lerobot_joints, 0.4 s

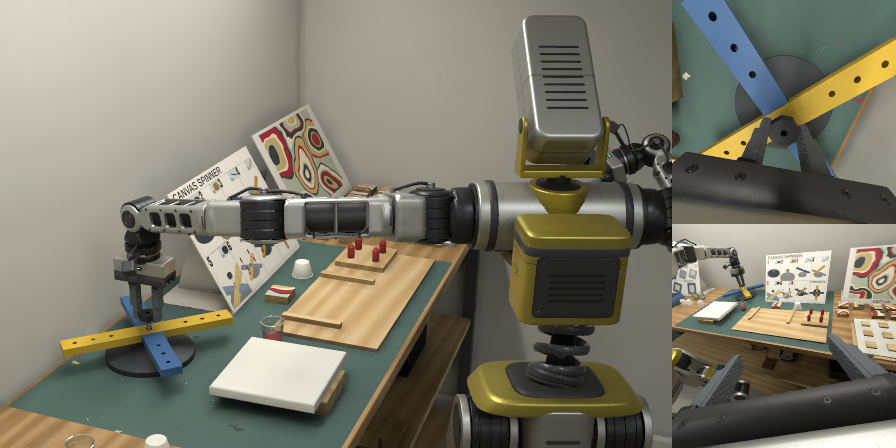R joints 46 38 -18 94 -67 87 -56, 465 -140 275, 0 94 -34, 99 4 11, 110. L joints 77 104 -93 50 -77 79 105, 147 760 95, 0 0 -100, 35 94 0, 34. Torso joints 387. Base. Camera -1421 424 877, 94 -2 -35, -2 -100 1
{"right_j1.pos": 45.9, "right_j2.pos": 38.4, "right_j3.pos": -17.7, "right_j4.pos": 93.5, "right_j5.pos": -66.9, "right_j6.pos": 86.7, "right_j7.pos": -56.4, "right_grip.pos": 100, "left_j1.pos": 76.6, "left_j2.pos": 103.8, "left_j3.pos": -93.4, "left_j4.pos": 50.2, "left_j5.pos": -76.9, "left_j6.pos": 79.4, "left_j7.pos": 104.6, "left_grip.pos": 31, "t1.pos": 387.2, "forward.pos": 0.0, "left.pos": 0.0, "turn_left.pos": 0.0}

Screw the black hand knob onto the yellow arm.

{"right_j1.pos": 45.9, "right_j2.pos": 38.3, "right_j3.pos": -17.7, "right_j4.pos": 93.5, "right_j5.pos": -66.9, "right_j6.pos": 86.7, "right_j7.pos": -56.5, "right_grip.pos": 100, "left_j1.pos": 76.5, "left_j2.pos": 103.2, "left_j3.pos": -95.1, "left_j4.pos": 49.6, "left_j5.pos": -75.6, "left_j6.pos": 78.1, "left_j7.pos": 104.3, "left_grip.pos": 22, "t1.pos": 387.2, "forward.pos": 0.0, "left.pos": -0.1, "turn_left.pos": 0.0}
